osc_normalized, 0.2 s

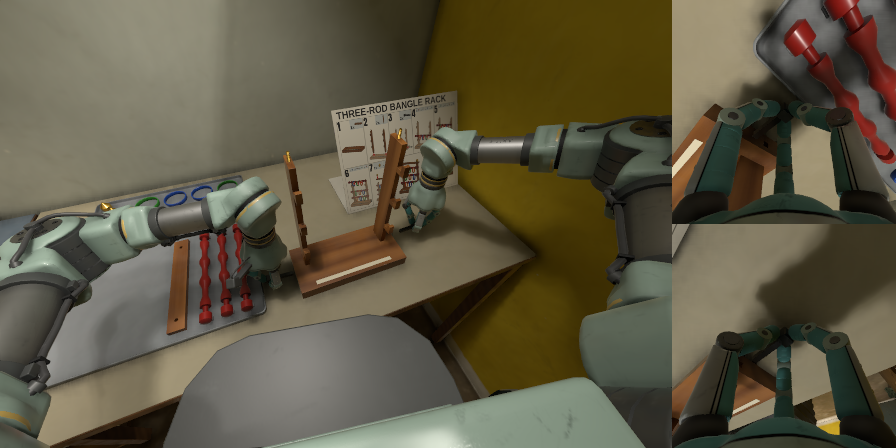R 520 -325 33, 0 -1 -100, -86 -50 0, 12, tips 0 -14 146, 13 7 146, -12 7 146. L 417 91 32, -2 8 -100, 7 99 8, 13, tips 0 15 146, 13 -7 146, -12 -7 146. Base. Head -10 48. Camera 104 -15 552, 66 -12 -75, -17 -98 0

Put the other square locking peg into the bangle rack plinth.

[-0.005, 0.060, -0.009, -0.005, 0.002, -0.001, 1.00, 0.000, 0.000, 0.000, 0.000, 0.000, 0.000, 0.000, 0.000, 0.000, 0.055, 0.010, -0.009, -0.071, -0.017, -0.001, 1.00, 0.000, 0.000, 0.000, 0.000, 0.000, 0.000, 0.000, 0.000, 0.000, 0.000, 0.000, 0.000, 0.000, 0.000]
